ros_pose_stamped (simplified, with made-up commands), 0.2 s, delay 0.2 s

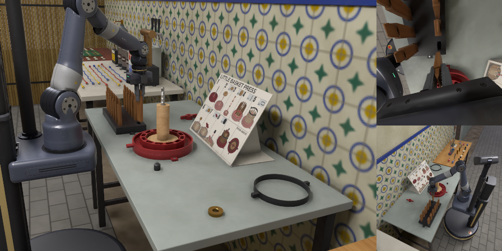R 415 186 165, 0 0 -100, 97 23 0, 13. Base. Camera -16 -1335 587, 38 86 -33, 92 -40 3
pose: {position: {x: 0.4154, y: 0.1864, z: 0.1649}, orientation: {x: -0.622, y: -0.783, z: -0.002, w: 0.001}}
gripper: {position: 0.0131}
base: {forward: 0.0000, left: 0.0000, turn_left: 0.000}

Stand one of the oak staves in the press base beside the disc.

pose: {position: {x: 0.4061, y: 0.1113, z: 0.1819}, orientation: {x: -0.501, y: -0.866, z: -0.001, w: -0.001}}
gripper: {position: 0.0071}
base: {forward: 0.0000, left: 0.0001, turn_left: 0.000}
